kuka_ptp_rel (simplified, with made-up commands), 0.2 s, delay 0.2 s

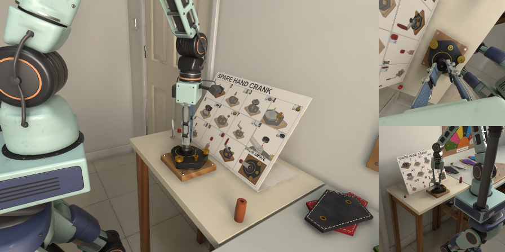R joints 16 22 27 126 -18 35 -114, 406 53 101, 0 0 -100, -67 -75 0, 26. Torso joints 351. Base. Camera 88 -520 416, 45 80 -39, 88 -47 5

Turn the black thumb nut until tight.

PTP_REL {A1 -5.07, A2 -0.53, A3 -5.61, A4 0.00, A5 3.44, A6 -0.44, A7 21.37}
GRIP(18.5)
